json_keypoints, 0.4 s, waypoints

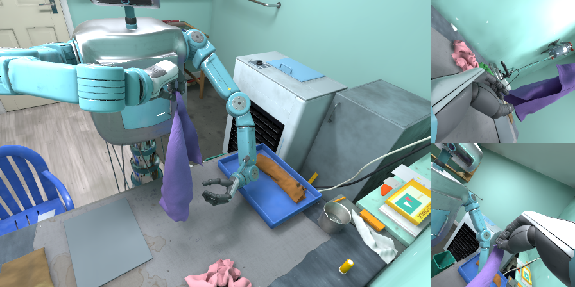R 460 -40 519, -34 44 -83, -28 80 54, 0, tips 11 46 123, 20 49 124, 4 55 127. L 492 66 150, -37 -89 26, -90 42 15, 22, tips 15 -28 124, 21 -65 125, 4 -65 125. Base. Camera 945 -253 814, -62 46 -64, 53 84 9
{"right": {"points": [500.4, -93.0, 618.9, 462.4, -48.2, 513.8, 456.9, -32.2, 524.5], "thumb": [11.1, 45.5, 123.2], "index": [20.0, 49.2, 124.4], "middle": [4.2, 55.4, 126.9]}, "left": {"points": [536.9, 173.1, 118.6, 473.5, 75.0, 153.2, 511.0, 57.5, 146.9], "thumb": [15.4, -28.3, 124.0], "index": [21.2, -65.3, 125.4], "middle": [4.1, -65.1, 124.8]}, "base": [0.0, 0.0, 0.000]}

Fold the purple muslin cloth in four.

{"right": {"points": [501.4, -92.5, 618.5, 462.7, -48.3, 513.4, 456.9, -32.5, 524.1], "thumb": [18.1, 65.6, 114.4], "index": [19.5, 36.6, 118.5], "middle": [4.8, 44.9, 121.6]}, "left": {"points": [537.7, 166.1, 112.4, 475.3, 69.2, 152.1, 512.8, 51.4, 145.3], "thumb": [15.5, -28.0, 124.1], "index": [21.2, -65.5, 125.4], "middle": [4.3, -64.1, 124.1]}}
